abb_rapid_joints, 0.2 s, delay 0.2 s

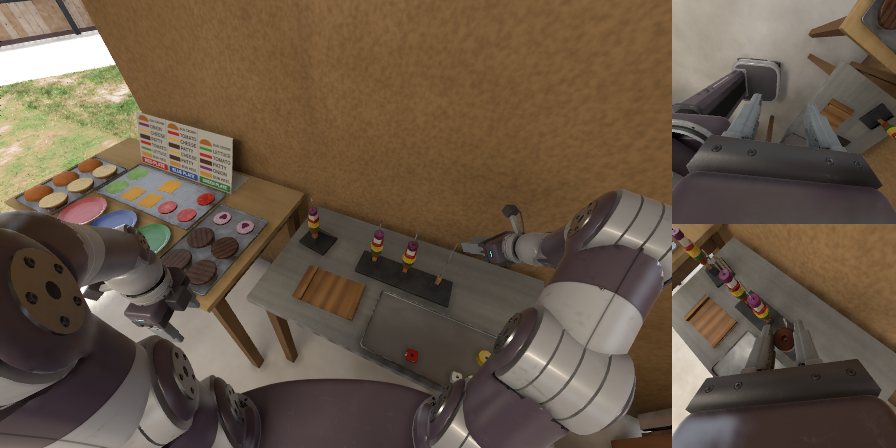R joints 41 23 26 96 75 41 51, 496 -378 316, 64 29 -72, 43 -90 1, 29. L joints 34 2 -14 148 0 44 -129, 245 310 382, 0 0 -100, 100 -9 0, 60. Torso joints 832. Base. Camera 21 0 908, 68 1 -73, 1 -100 0
T_ROB_R: MoveAbsJ [40.9,22.9,26.3,96.0,75.1,41.1,50.9], vmax, fine, tool0;
T_ROB_R: g_MoveTo 29.0;
T_ROB_L: MoveAbsJ [33.5,2.2,-13.8,147.5,0.0,44.2,-128.8], vmax, fine, tool0;
T_ROB_L: g_MoveTo 59.9;
Set_torso [832.0];
Set_base [0.0,0.0,0.0];

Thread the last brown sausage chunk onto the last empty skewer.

T_ROB_R: MoveAbsJ [37.6,24.8,25.4,93.8,75.9,39.5,53.4], vmax, fine, tool0;
T_ROB_R: g_MoveTo 24.7;
Set_base [0.0,-0.2,0.0];
